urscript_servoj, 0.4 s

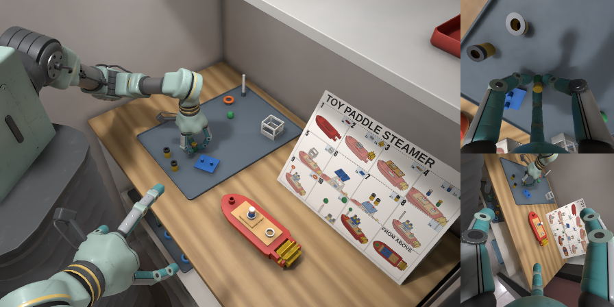R joints 50 43 -38 136 -112 79 -137, 368 -36 327, 7 84 -53, 96 8 26, 142, tips 0 -82 147, 71 41 147, -71 41 147. L joints -13 43 14 121 100 -139 17, 281 440 29, 0 0 -100, -67 74 0, 22, tips 0 19 147, 17 -10 146, -16 -9 146. Torso joints 486. Base. Camera 597 -318 881, -17 65 -74, 97 24 -1
servoj([0.8681, 0.7574, -0.6603, 2.3708, -1.9493, 1.3838, -2.3974]) # right
rq_move(0) # right
set_thumb([0.000, -0.082, 0.147]) # right
set_index([0.071, 0.041, 0.147]) # right
set_middle([-0.071, 0.041, 0.147]) # right
servoj([-0.2278, 0.7519, 0.2480, 2.1033, 1.7484, -2.4189, 0.2946]) # left
rq_move(216) # left
set_thumb([0.000, 0.019, 0.147]) # left
set_index([0.017, -0.010, 0.146]) # left
set_middle([-0.016, -0.009, 0.146]) # left
set_torso([0.486])
set_base([0.000, 0.000, 0.0000])

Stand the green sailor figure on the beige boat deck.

rq_move(240) # left
set_thumb([0.000, 0.010, 0.147]) # left
set_index([0.010, -0.006, 0.147]) # left
set_middle([-0.010, -0.006, 0.146]) # left
set_base([0.000, 0.000, 0.0001])
